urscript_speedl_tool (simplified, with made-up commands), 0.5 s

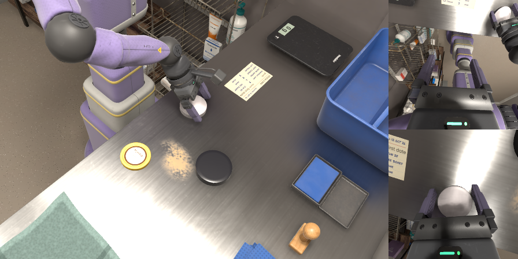R 71 681 528, 50 85 -16, -31 0 -95, 68. L 134 444 713, 0 100 0, -66 0 -75, 68. Camera 699, 6 83 56, 100 -8 0

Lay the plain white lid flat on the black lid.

right: speedl(in_tool([-0.007, 0.000, -0.001, 0.00, 0.00, 0.00]), a=5)
right: rq_move(23)
left: speedl(in_tool([0.000, 0.000, 0.000, 0.00, 0.00, 0.00]), a=5)
left: rq_move(0)
